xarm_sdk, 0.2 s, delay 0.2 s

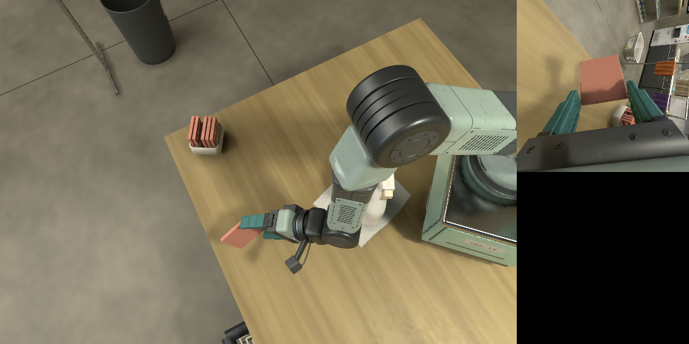R 460 228 131, 81 13 -58, 57 9 82, 71. Camera 299 418 1035, 21 -33 -92, -94 -33 -10
arm.set_servo_cartesian([460.4, 227.7, 131.4, 125.2, -0.2, 99.2])
arm.set_gripper_position(645)

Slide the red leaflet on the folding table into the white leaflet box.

arm.set_servo_cartesian([491.9, 203.8, 145.8, 126.8, 15.7, 108.4])
arm.set_gripper_position(624)
